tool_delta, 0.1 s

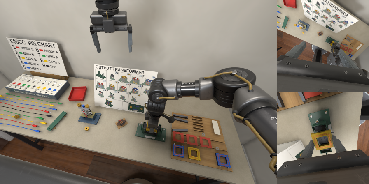R 79 641 317, 0 100 0, -20 0 -98, 59. L -92 237 439, 0 100 0, 100 0 4, 110. Base. Camera 737, 0 74 67, 100 0 0

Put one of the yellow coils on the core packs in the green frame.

R500500504499500500489 L500500500 B500500500
